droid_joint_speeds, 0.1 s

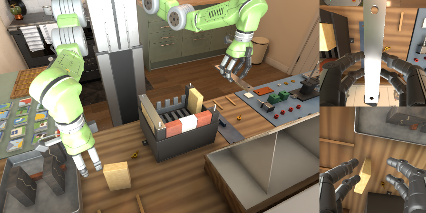R joints 7 19 42 38 137 123 -61, 603 -264 163, -1 -1 -100, -98 -19 1, 51, tips 18 -33 147, 18 34 147, -18 33 147, -18 -33 147. L joints 19 -14 78 48 121 147 11, 483 338 238, 0 0 -100, 1 100 0, 26, tips 17 21 146, 18 -21 146, -18 -21 146, -18 21 146. Torso joints 827. Base. Camera 979 -189 631, -71 29 -64, 39 92 -1

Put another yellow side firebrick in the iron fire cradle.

[-0.32, 0.34, -0.55, 0.06, 0.21, -0.26, 1.59, 0.59, 0.000, 0.000, 0.000, 0.000, 0.000, 0.000, 0.000, 0.000, 0.000, 0.000, 0.000, 0.000, 0.00, -0.01, 0.01, 0.00, 0.00, 0.00, 0.00, 0.92, 0.000, 0.000, 0.000, 0.000, 0.000, 0.000, 0.000, 0.000, 0.000, 0.000, 0.000, 0.000, 0.000, 0.000, 0.000, 0.00]
